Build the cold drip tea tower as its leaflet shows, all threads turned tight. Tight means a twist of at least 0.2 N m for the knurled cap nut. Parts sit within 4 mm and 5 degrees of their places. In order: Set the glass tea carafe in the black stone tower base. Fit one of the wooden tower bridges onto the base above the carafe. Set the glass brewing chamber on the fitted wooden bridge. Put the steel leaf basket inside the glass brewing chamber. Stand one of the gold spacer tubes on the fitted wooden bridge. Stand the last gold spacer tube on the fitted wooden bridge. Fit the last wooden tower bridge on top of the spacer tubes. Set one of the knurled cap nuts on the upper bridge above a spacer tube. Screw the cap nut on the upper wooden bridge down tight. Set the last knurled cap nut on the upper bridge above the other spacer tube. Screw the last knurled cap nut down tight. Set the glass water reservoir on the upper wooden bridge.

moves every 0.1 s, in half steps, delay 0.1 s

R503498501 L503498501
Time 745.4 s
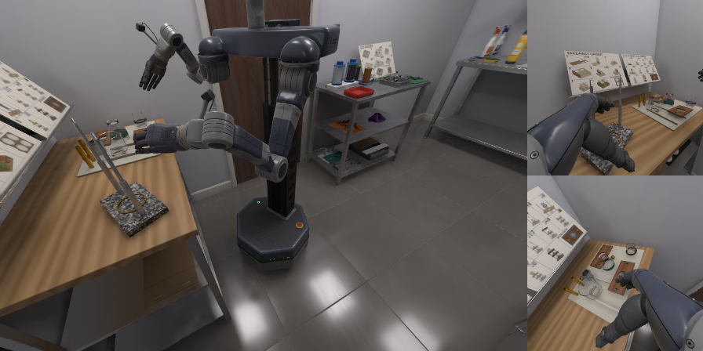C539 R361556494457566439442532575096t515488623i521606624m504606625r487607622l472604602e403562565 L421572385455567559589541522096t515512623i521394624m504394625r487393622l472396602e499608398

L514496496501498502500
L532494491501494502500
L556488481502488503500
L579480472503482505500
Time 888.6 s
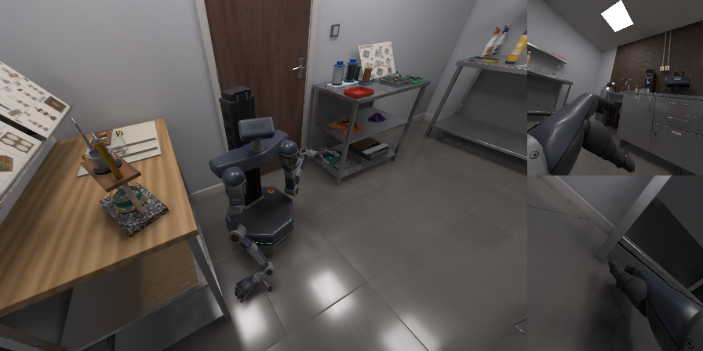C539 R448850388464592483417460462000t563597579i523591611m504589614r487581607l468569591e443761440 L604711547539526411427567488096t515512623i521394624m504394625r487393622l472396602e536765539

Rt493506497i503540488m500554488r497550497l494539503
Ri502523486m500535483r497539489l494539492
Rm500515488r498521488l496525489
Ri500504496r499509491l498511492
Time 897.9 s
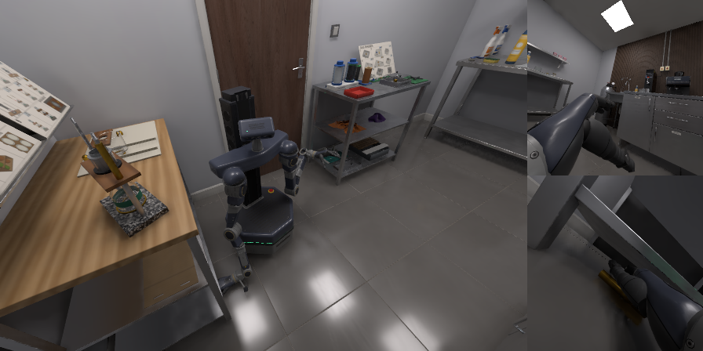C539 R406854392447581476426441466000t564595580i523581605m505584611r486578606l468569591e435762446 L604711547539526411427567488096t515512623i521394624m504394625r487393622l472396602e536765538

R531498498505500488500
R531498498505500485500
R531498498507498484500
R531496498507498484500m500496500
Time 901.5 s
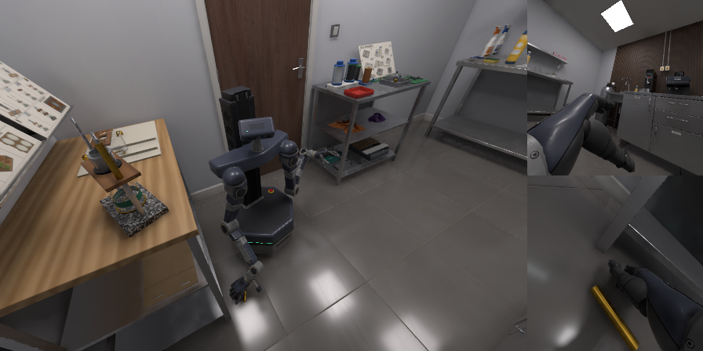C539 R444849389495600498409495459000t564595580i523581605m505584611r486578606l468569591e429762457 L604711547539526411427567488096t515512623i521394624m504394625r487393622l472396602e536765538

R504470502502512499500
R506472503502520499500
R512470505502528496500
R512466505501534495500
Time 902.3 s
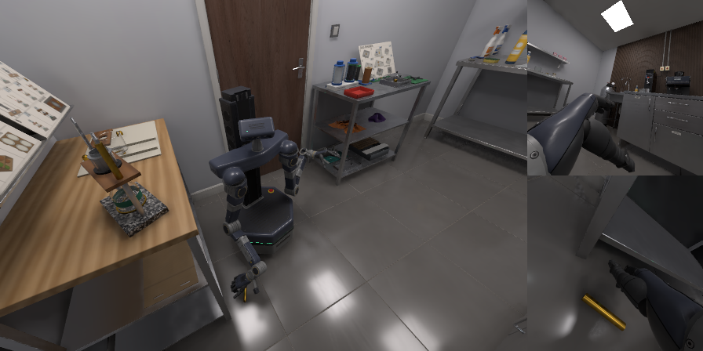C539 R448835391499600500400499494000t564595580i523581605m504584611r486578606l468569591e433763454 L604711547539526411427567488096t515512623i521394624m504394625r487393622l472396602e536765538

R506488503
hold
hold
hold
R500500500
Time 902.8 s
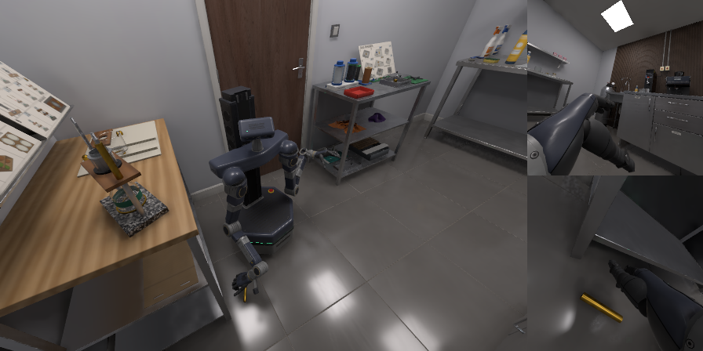C539 R450833391500600500400500499000t564595580i523581605m504584611r486578606l468569591e433763453 L604711547539526411427567488096t515512623i521394624m504394625r487393622l472396602e536765538

Rt502498501i500500502
Rt511480513i500505511m501503503r500495499l500499500
Rt507449533i500515519m501510509r501482494l502493497
Rt479422541i500518516m501517512r502468479l506478487
Rt442416529i500514507m501516509r503470467l509474477
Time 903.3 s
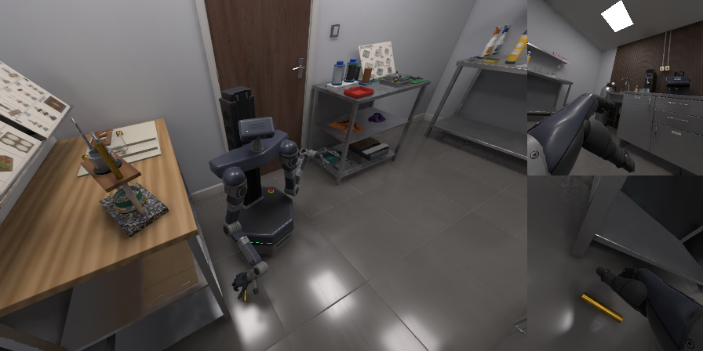C539 R450833391500600500400500499034t570547612i524597624m505595621r488558598l467557587e433763453 L604711547539526411427567488096t515512623i521394624m504394625r487393622l472396602e536765538

Rr502483472l512483476
Rt468470498i500504499m501505501l507493483
Rt489489497r501499494l502498493
Rm500501501r500499496l501499496
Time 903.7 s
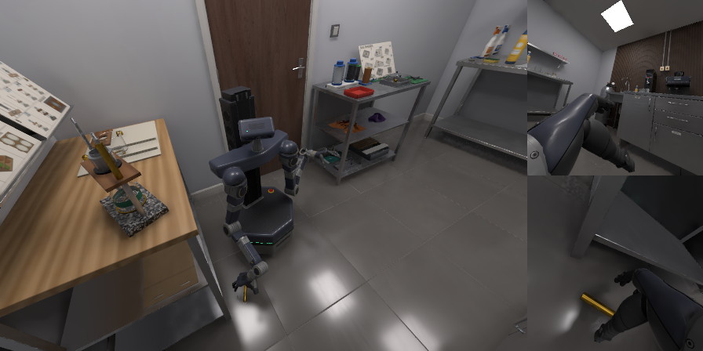C539 R450833391500600500400500499096t517489623i524605624m506606625r490541569l479539562e433763453 L604711547539526411427567488096t515512623i521394624m504394625r487393622l472396602e536765538

Ri500501500r500499497
hold
hold
hold
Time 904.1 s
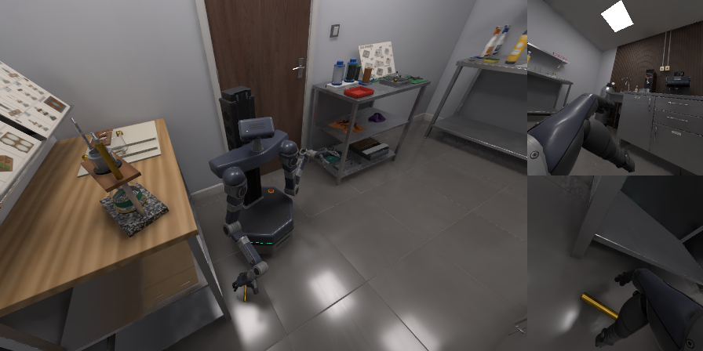C539 R450833391500600500400500499096t515488623i524606624m506606626r490540566l479539560e433763453 L604711547539526411427567488096t515512623i521394624m504394625r487393622l472396602e536765538

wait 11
R500504500t500504501i500496501m500499500
R500506500t500515501i500487501m500490499
R500508500t500517502i500486501m500488500
R500508500t500513501i500489500m500488500
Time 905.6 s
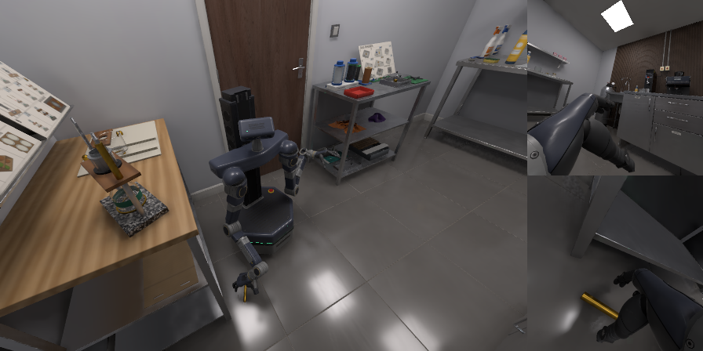C539 R450835391500600500400500499076t515503625i524592626m506596625r490540566l479539560e433763452 L604711547539526411427567488096t515512623i521394624m504394625r487393622l472396602e536765538

R500506500t500512500i500489500m500488500
R498506501t500510500i500489500m500488500
R498508501502502499500t500511500i500489500m500488500e495498491
R500508500t500510500i500490500m500488500e496496489
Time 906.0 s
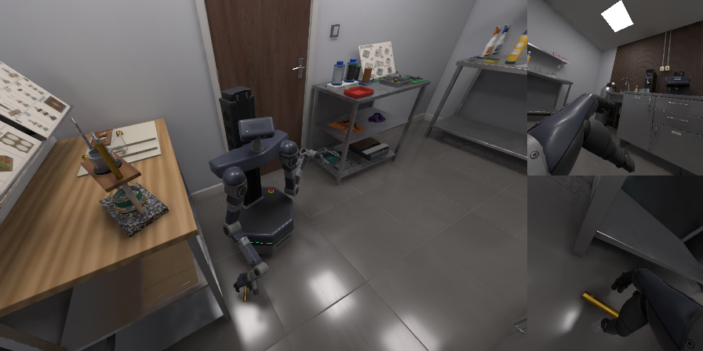C539 R449836391500600501400500499052t515514625i523580626m506582625r490540566l479539560e433762451 L604711547539526411427567488096t515512623i521394624m504394625r487393622l472396602e536765538

R500506500i500495500m500495500e499498494
R500508500t500502500i500496500m500495500
R500508500t500501499i500497499r500500499
R500506500t500506499i500495499m500495499r500500498l500500498
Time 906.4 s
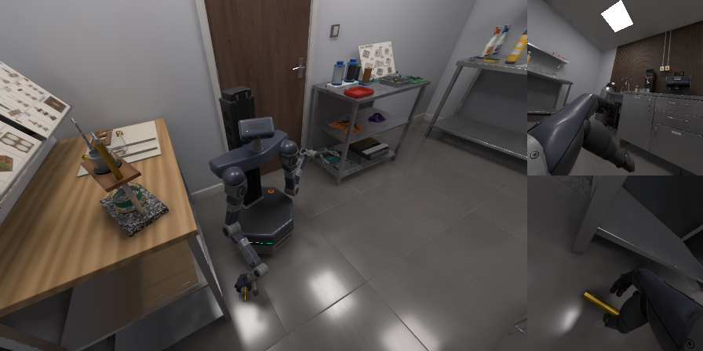C539 R449838391500600501400500500038t515520625i523573625m506574625r490540566l479539560e433762450 L604711547539526411427567488096t515512623i521394624m504394625r487393622l472396602e536765538

R500506500t500502500i500499500m500499500r500500499l500500499
R500508500t500499500i500501500r500500501l500500501
R500508500r500500501l500500501
R500508500i500501500
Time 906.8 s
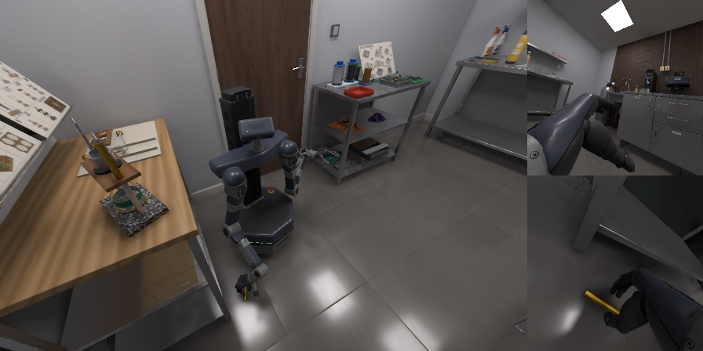C539 R450840391500600501400500500036t515522624i523572625m506573625r490540566l479539560e433762450 L604711547539526411427567488096t515512623i521394624m504394625r487393622l472396602e536765538

R498512501
R498518501
R500524500
R500526500
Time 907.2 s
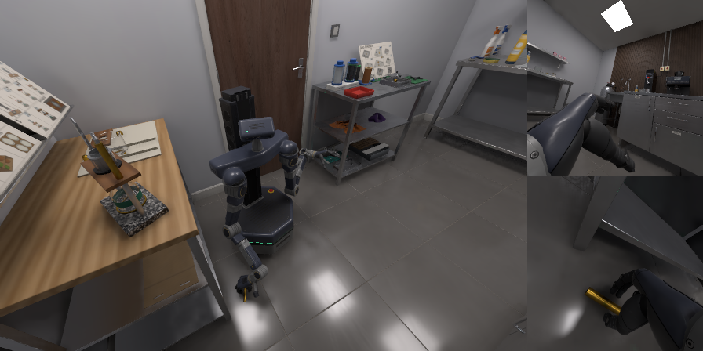C539 R449844391500600501400500500037t515521624i524573625m506573625r490540566l478539560e434762448 L604711547539526411427567488096t515512623i521394624m504394625r487393622l472396602e536765538

R500516500
hold
Rm501500500
hold
Rt500504500i501497500m500496500
R501512502
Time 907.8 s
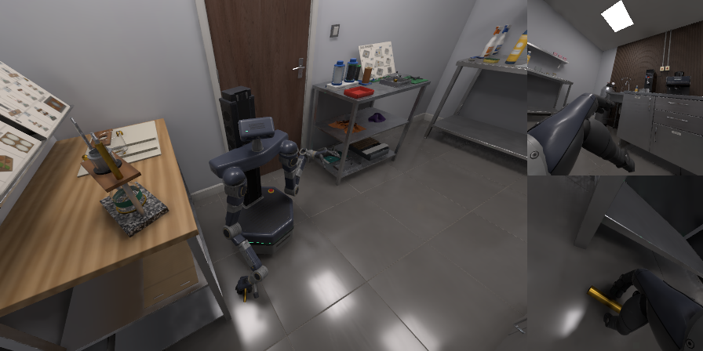C539 R449845391500600501400500500036t515521624i523572625m507572625r490540566l478539560e434762447 L604711547539526411427567488096t515512623i521394624m504394625r487393622l472396602e536765538

R503516501i500496500m500495500
Rt501505500i500496500m500495500
hold
Ri500496500m500495500
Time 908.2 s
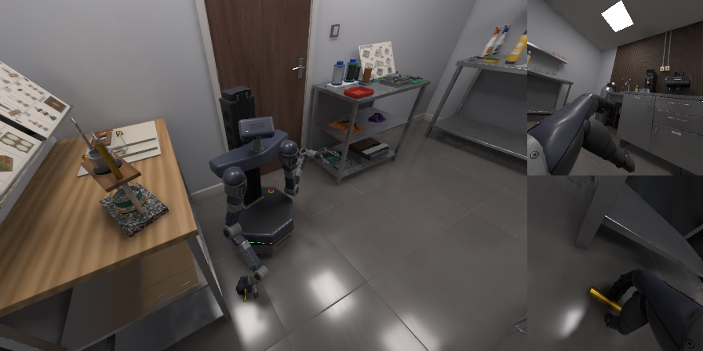C539 R449845391500600500400500500033t513521624i524571625m506567625r490540566l478539560e434762447 L604711547539526411427567487096t515512623i521394624m504394625r487393622l472396602e536765538

Rt502500500i500495500m500495500
Rm500495500
Ri500495500m500495500
Ri500494500m500495500
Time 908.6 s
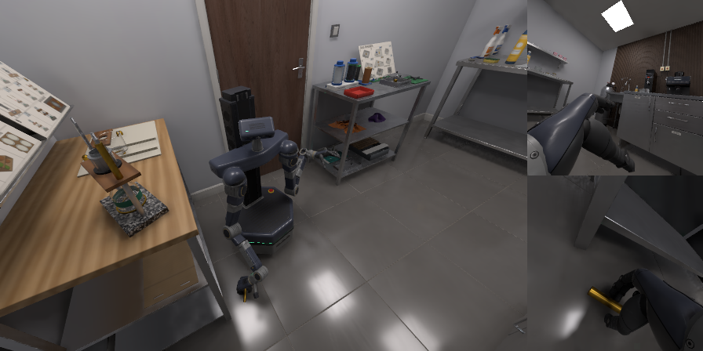C539 R449845391499600500400499500030t513520624i523569626m506561625r490540566l478539560e434762447 L604711547539526411427567487096t515512623i521394624m504394625r487393622l472396602e536765538

Rm500499500
Ri500494500m500501500
Ri500493499
Ri500492499
